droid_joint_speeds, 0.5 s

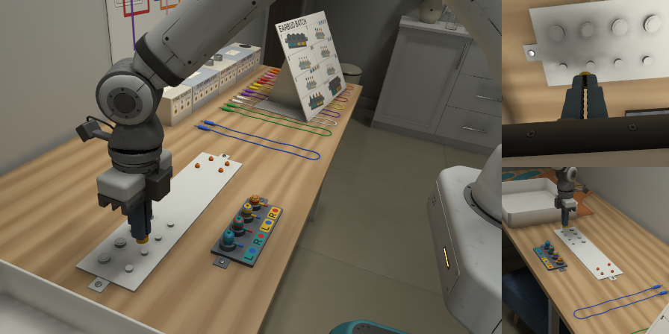R joints -21 48 88 1 44 25, 629 217 66, 0 1 -100, -9 -100 -1, 4. Torso joints 439. Base. Camera 375 597 464, 20 -83 -52, -95 -29 10

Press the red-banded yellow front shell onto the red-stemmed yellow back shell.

[0.25, -0.33, 0.64, -0.03, -0.30, -0.23, 1.00, 0.000, 0.000, 0.000, 0.000]
